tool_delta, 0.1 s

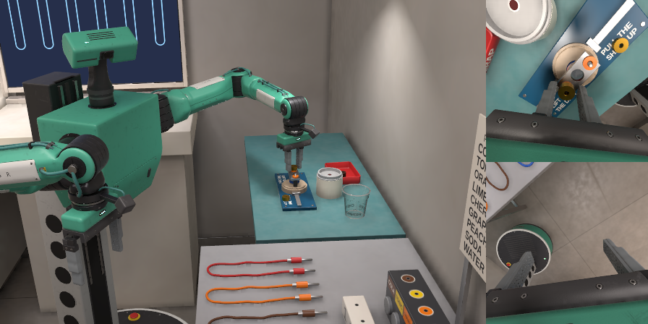R -286 557 877, 0 100 0, -38 0 -92, 110. L 155 726 1712, 0 100 1, -86 0 -51, 32. Base. Camera 812, -1 38 92, 100 2 0

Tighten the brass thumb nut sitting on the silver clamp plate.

R500500500500500500500 L500500500499500442500 B500500500
